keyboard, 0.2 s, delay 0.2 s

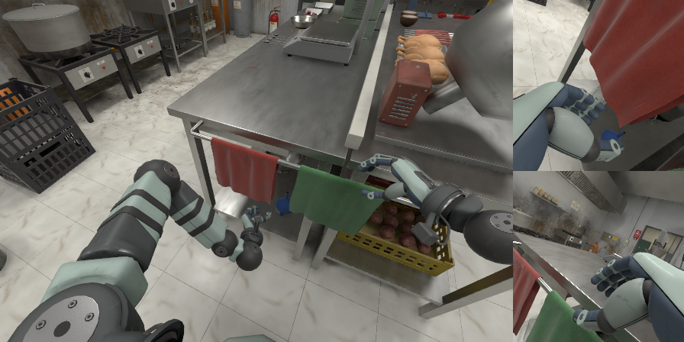R 224 348 301, -52 72 46, 0 -54 84, 38, tips 13 14 104, 18 64 105, 4 65 105, -10 65 102. L 22 638 416, 66 27 71, 75 -38 -55, 41, tips 13 -13 104, 17 -68 106, 4 -65 105, -10 -66 102. Camera 1298, 0 73 69, 100 0 0

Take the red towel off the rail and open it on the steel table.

L> d8 f3 q8 l2 x6
